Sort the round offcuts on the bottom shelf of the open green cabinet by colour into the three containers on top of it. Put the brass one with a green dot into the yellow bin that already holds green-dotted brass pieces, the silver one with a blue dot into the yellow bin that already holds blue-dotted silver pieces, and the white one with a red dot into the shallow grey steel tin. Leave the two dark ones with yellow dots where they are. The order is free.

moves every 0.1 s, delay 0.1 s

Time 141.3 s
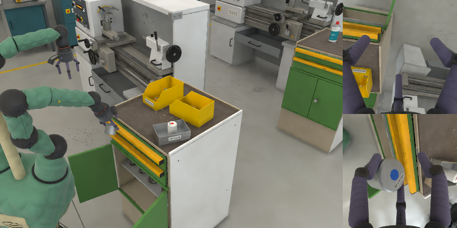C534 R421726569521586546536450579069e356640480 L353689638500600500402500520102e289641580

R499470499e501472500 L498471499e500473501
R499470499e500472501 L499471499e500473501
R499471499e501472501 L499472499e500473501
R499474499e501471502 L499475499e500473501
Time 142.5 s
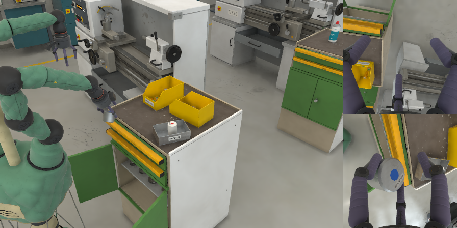C534 R421708570521586546536450579069e356619481 L353671638500600500402500520102e289620580

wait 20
R501497500501501500500
R515497507501505499500
R532496516502510499500
R547495524502515498500
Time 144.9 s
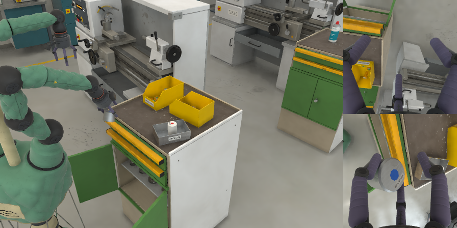C534 R423708570522586546537449577069e357619482 L353671638500600500402500520102e289620580

R556495528503518498500
R559494530504520497500
R559494530504520497500
R559494530503520496500
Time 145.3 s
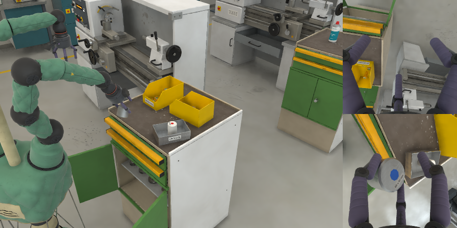C534 R442707580532584543551446567069e372616494 L354671638500600500402500520102e289620580

R559494531503520496500
R560494531503520496500
R560494531503520496500
R559495530502520496500
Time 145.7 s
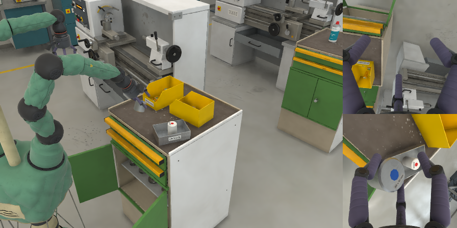C534 R463706591545582536564442551069e386619507 L353671638500600500402500520102e288620579

R559495530502520496500
R559496530502520495500
R559496530502520495500
R559497530502520495500
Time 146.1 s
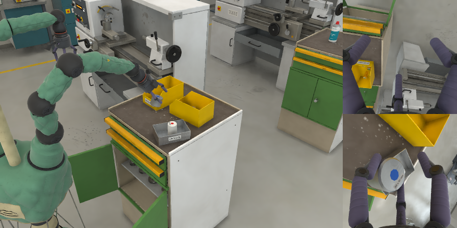C534 R485706603556579526572439533069e400625523 L353671638500600500402500520102e288620579

R559497530502520495500
R558498529501520495500
R556498528501519495500
R552498526501518495500
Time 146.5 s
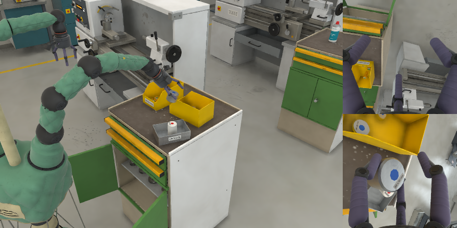C534 R506707614564576512575435515069e413636541 L353671638500600500402500520102e288620579

R547498524501516495500
R542500521500515495500
R536506517500512496500
R532512514500510497500e519563542
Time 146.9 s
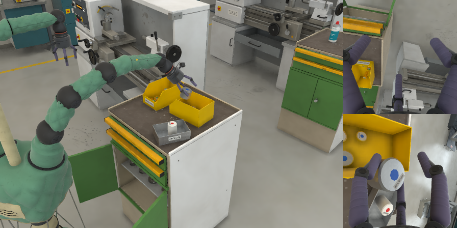C534 R524708623568573499573432499069e423652559 L353671638500600500402500520102e288620579

R526518509500508498500e514565535
R518524504500505498500
R510523500
R504513498
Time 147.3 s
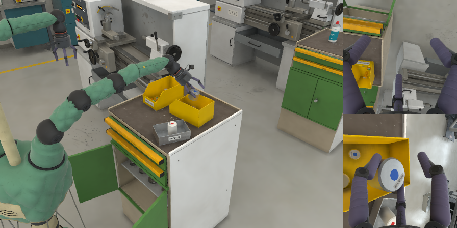C534 R535715628569572491571430491069e429672571 L354671638500600500402500520102e288620579

R500502498
hold
hold
hold
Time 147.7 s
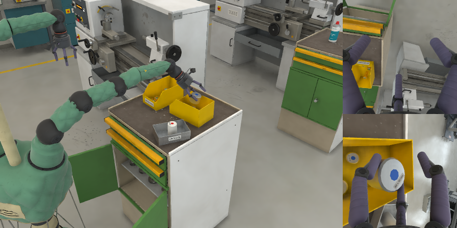C534 R537719627570571491570429491069e430675572 L353671638500600500402500520102e288620579

hold
hold
hold
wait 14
R499507498
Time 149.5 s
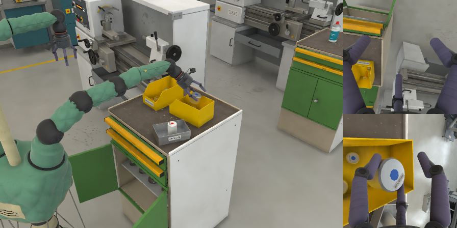C534 R537719628570571491570429491069e430675572 L353671638500600500402500520102e288620579

R502518498
R504529497
R505531497
R504531498
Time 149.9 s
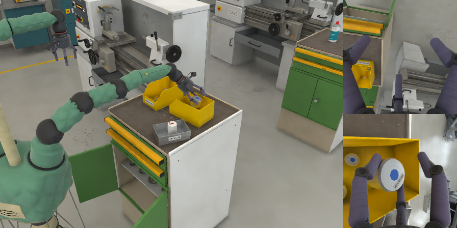C534 R538727627570571491570429491069e431679572 L353671638500600500402500520102e288620579

R503530498
R503526498
R502522497
R501517498
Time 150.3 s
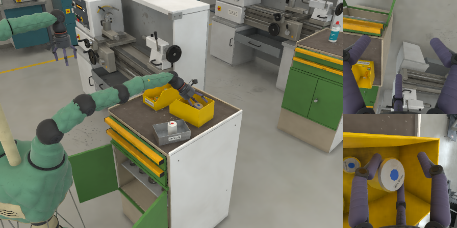C534 R540738627570571491570429491069e432686573 L353671638500600500402500520102e288620579

R500513498
R499507498
R499501498500500500513
hold
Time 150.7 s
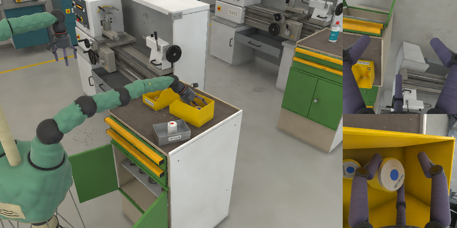C534 R541743627570571491570429491069e433690574 L353671638500600500402500520102e288620579

hold
hold
hold
hold
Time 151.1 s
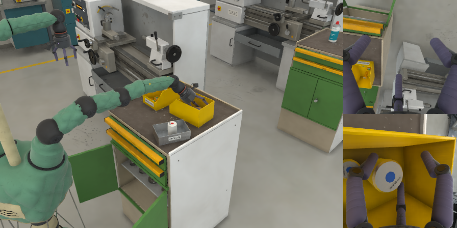C534 R541743627570571491570429491082e433691574 L353671638500600500402500520102e288620579

R497498498
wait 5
R496497497
hold
hold
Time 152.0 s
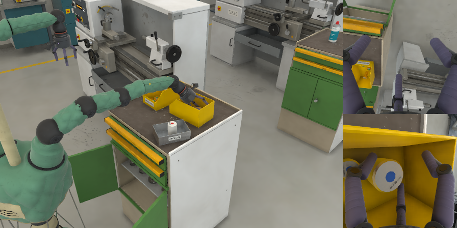C534 R541743627570571491570429491082e433691574 L353671638500600500402500520102e288620579

hold
hold
R496488499
R493478499
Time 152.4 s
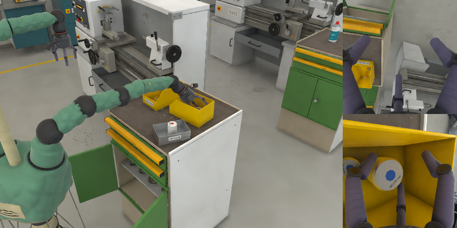C534 R541743627570571491570429491082e433690574 L353671638500600500402500520102e288620579

R491464499
R489456499
R488449499
R486446499
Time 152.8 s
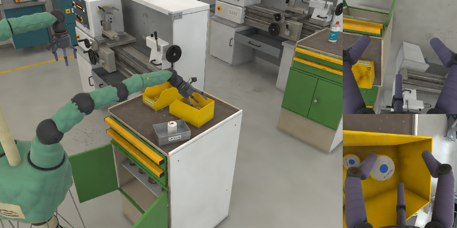C534 R538731627570571491570429491082e432683572 L353671638500600500402500520102e288620579

R481448495500498500500e491459489
R474453491500496500500e487450480
R469463485500494500500
R465474481500493500500
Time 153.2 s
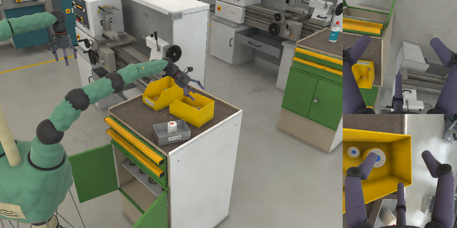C534 R532714625571570493570429493082e428668568 L353671638500600500402500520102e288620579

R463483479500492501516
R460487477500491501500
R456488474500490501520
R457489474500490501500
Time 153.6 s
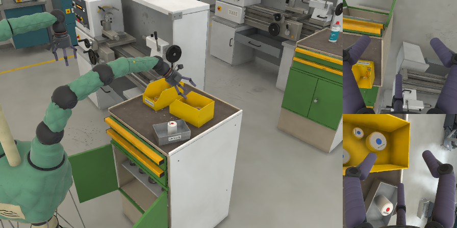C534 R519708618571570501570429501089e420651555 L353671638500600500402500520102e288620579

R461490477500491501500
R473494484500494501500
R486497492
hold
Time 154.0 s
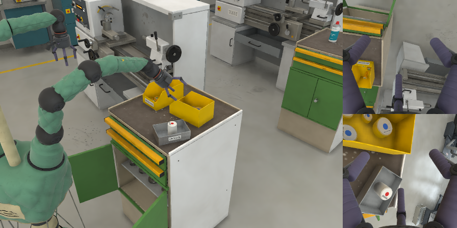C534 R507705611571570508570429508102e410640541 L353671637500600500402500520102e288620579

hold
R499498499500500500500
hold
hold
